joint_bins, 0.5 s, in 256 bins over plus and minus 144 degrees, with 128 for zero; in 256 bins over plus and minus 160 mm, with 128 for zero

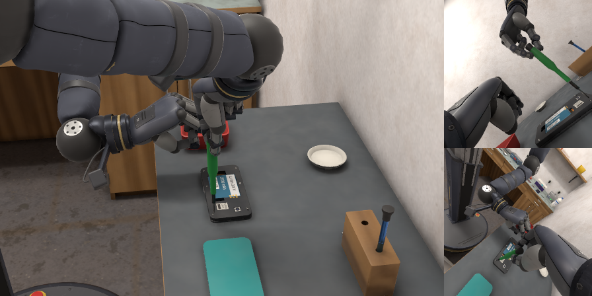R joints 69 48 -96 92 115 -59 -86, 445 -166 1027, 1 2 -100, -41 91 2, 1, tips 15 37 124, 16 62 125, 7 45 63, -10 43 56, -22 42 51. L joints 14 -2 -84 64 -82 -92 103, 434 -49 961, 83 26 -49, -51 2 -86, 0, tips 21 -44 81, 17 -48 124, 6 -44 74, -10 -40 66, -23 -38 60. Torso joints 921. Base. Camera 509 -868 1489, -6 83 -56, 100 7 -1

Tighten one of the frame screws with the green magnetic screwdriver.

132 112 124 116 123 100 90 0 128 128 128 128 128 128 128 128 128 128 128 128 128 128 128 128 128 128 128 128 128 128 0 128 128 128 128 128 128 128 128 128 128 128 128 128 128 128 127 128 128 128
